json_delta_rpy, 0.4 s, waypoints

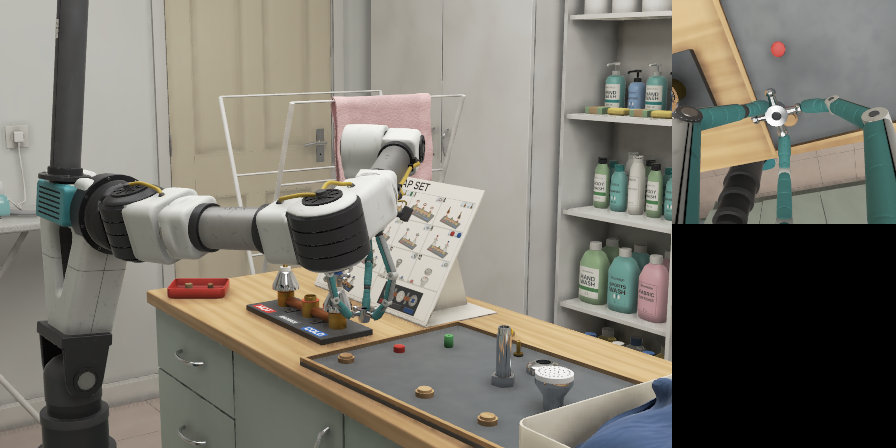R 417 -329 974, 0 1 -100, -73 -69 -1, 41, tips 0 -25 199, 23 14 199, -24 15 199. Base. Camera -576 -1606 1430, 58 79 -18, 81 -59 -1

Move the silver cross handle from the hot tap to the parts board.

{"arm": {"position": {"x": -12.4, "y": -61.1, "z": -39.9}, "rotation": {"roll": -0.4, "pitch": 0.0, "yaw": 0.0}, "grip": 0.15, "thumb": {"thumb_x": 0.0, "thumb_y": 12.0, "thumb_z": -3.0}, "index": {"index_x": -16.5, "index_y": -10.4, "index_z": -5.6}, "middle": {"middle_x": 16.0, "middle_y": -11.0, "middle_z": -5.0}}}
